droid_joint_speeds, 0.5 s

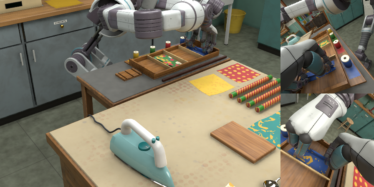R joints -32 128 72 127 92 -53 17, 598 -77 39, -8 -11 -99, 52 84 -13, 0, tips 22 53 150, 29 69 154, 6 65 152. L joints 103 37 -60 120 115 -80 -41, 503 -21 40, -13 -10 -99, 52 84 -15, 0, tips 21 -51 152, 32 -66 155, 6 -63 153. Torso joints 274. Base. Camera 762 -1879 808, -25 82 -51, 96 29 0

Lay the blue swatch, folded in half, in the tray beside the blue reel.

[0.00, 0.00, 0.00, 0.00, 0.00, 0.00, 0.00, 0.88, -0.005, -0.056, 0.018, 0.002, 0.039, 0.013, -0.001, 0.026, 0.007, 0.00, 0.00, 0.00, 0.00, 0.00, 0.00, 0.00, 0.88, -0.005, 0.062, 0.019, 0.001, -0.053, 0.013, -0.001, -0.036, 0.008, 0.000, 0.000, 0.000, 0.000]
